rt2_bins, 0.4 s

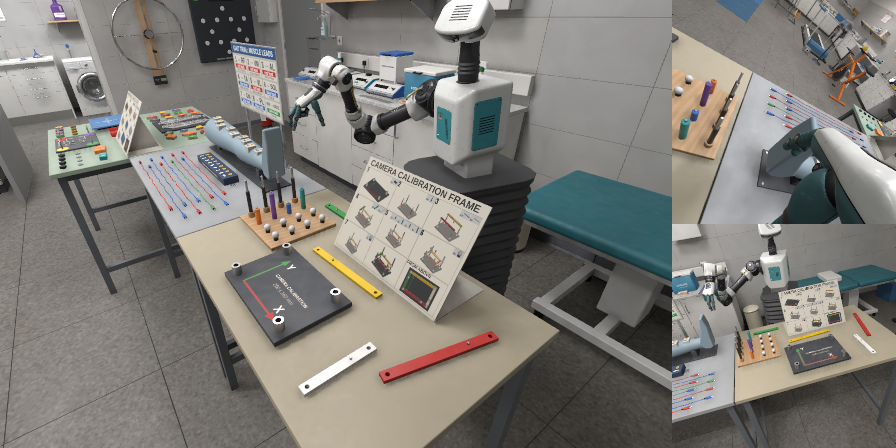R 468 -350 1067, 0 0 -100, 100 0 0, 96, tips 15 -12 123, 24 105 124, 6 106 125, -10 40 68, -22 39 64. Base. Camera 758 1034 1466, -23 -83 -52, -96 29 -4

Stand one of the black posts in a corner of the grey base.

0 144 136 124 131 112 120 51 128 139 129 128 115 129 128 117 128 128 128 128 128 128 126 128 128 128
